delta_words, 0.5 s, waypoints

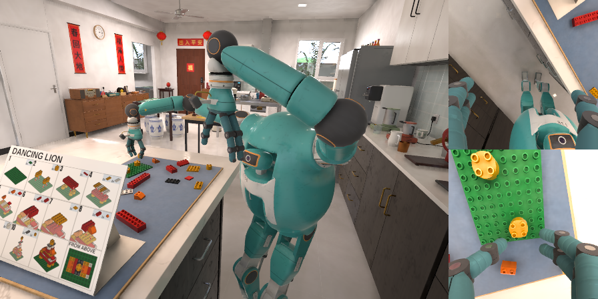R -451 429 1179, 0 100 4, -84 -2 54, 43, tips 0 -30 145, 12 30 147, -12 29 146. L -7 180 573, 0 100 0, -57 0 82, 126, tips 0 75 145, 12 -74 147, -12 -74 147. Base. Camera 502, 1 31 95, 100 -4 0

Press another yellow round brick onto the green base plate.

R left 17 down 3 away 87 tipnear 1 cw 33 open 1t500500500i500501500m500500500 L down 1 tipaway 0 B500500500
